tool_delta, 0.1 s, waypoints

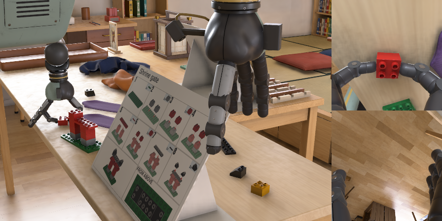R 88 221 603, 1 100 0, 42 0 91, 126, tips 0 -75 145, 23 74 147, 0 74 147, -23 74 147. L -347 551 1495, 1 100 0, 99 -1 15, 29, tips 0 26 128, 23 -99 132, 0 -21 129, -23 -100 132. Base. Camera 1336, 0 32 95, 100 1 0

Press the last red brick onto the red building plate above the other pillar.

R499500500500500499500 L500500500500500500483t500487495i500510507m500518491r500509507 B500500500
